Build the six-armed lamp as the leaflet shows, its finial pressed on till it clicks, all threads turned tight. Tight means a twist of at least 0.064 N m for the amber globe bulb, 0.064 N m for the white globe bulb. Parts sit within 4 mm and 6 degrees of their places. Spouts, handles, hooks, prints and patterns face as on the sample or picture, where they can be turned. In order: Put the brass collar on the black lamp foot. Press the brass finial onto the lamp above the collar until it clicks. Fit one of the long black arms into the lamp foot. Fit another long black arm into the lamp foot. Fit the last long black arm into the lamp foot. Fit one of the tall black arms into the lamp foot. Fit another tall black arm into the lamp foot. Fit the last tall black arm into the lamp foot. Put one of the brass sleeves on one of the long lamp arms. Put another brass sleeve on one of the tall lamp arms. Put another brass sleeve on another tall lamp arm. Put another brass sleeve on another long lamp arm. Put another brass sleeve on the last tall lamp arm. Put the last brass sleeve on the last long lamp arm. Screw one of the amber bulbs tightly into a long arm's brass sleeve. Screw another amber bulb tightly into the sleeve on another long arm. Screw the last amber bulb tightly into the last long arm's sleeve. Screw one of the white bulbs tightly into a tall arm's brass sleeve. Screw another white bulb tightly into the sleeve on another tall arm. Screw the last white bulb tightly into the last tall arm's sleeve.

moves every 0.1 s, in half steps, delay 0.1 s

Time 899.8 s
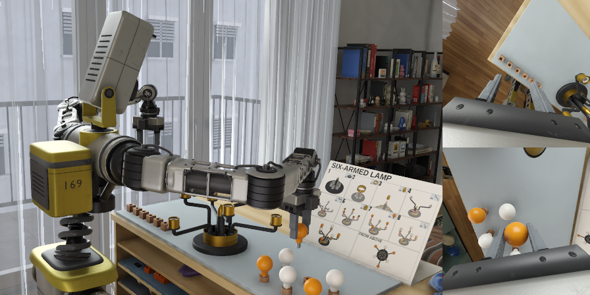C510 R558619573500600501567500575043e526569507 L435588696500600501589501455060e366553689

R475458571502424500500
R475458571502424500500
R475456571502424500500
R475458571502426500500e506478564
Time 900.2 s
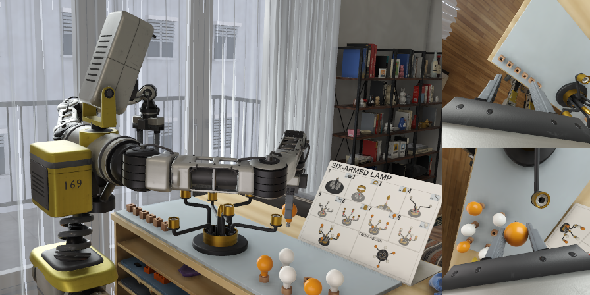C510 R552609589499600501514499599043e529566519 L435588696500600501589501455060e366553689

R475466569502428500500e504478567
R478478563500432500500e499482559
R485494544500452500500e499496544
R490508523502474500500
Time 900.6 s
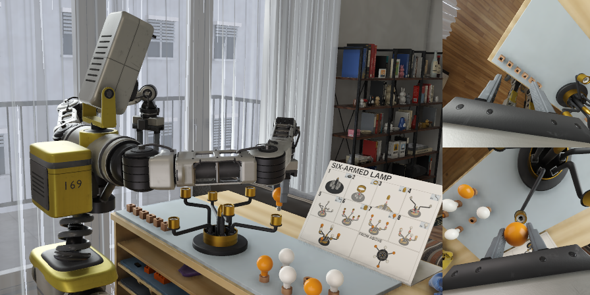C510 R547603604498600501460499592043e529561535 L435588696500600501589500455060e366552689

R497512508502488500500
R500506502
L500500500
hold
